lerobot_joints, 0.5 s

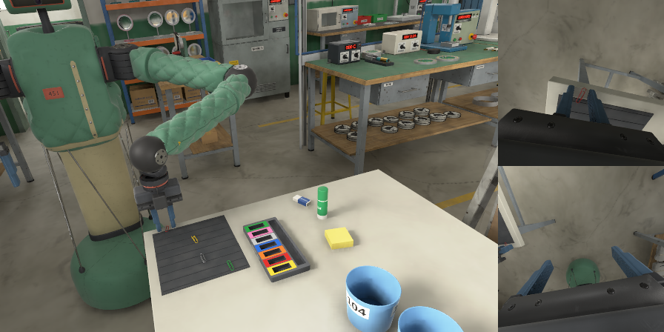R joints 95 39 -84 97 94 -98 58, 815 -156 228, 0 0 -100, 0 -100 0, 110. L joints 82 41 -90 95 83 -85 -130, 828 180 10, 0 0 -100, 9 100 0, 26. Torso joints 581. Camera 1589 117 539, -82 34 -46, 42 90 -8
{"right_j1.pos": 94.9, "right_j2.pos": 39.2, "right_j3.pos": -84.3, "right_j4.pos": 96.7, "right_j5.pos": 94.4, "right_j6.pos": -98.1, "right_j7.pos": 58.0, "right_grip.pos": 100, "left_j1.pos": 82.4, "left_j2.pos": 40.6, "left_j3.pos": -90.2, "left_j4.pos": 95.2, "left_j5.pos": 83.3, "left_j6.pos": -85.1, "left_j7.pos": -130.0, "left_grip.pos": 24, "t1.pos": 580.7}

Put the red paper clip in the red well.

{"right_j1.pos": 94.9, "right_j2.pos": 39.2, "right_j3.pos": -84.3, "right_j4.pos": 96.7, "right_j5.pos": 94.4, "right_j6.pos": -98.1, "right_j7.pos": 58.0, "right_grip.pos": 100, "left_j1.pos": 82.3, "left_j2.pos": 40.6, "left_j3.pos": -90.2, "left_j4.pos": 95.2, "left_j5.pos": 83.3, "left_j6.pos": -85.0, "left_j7.pos": -130.0, "left_grip.pos": 16, "t1.pos": 580.5}
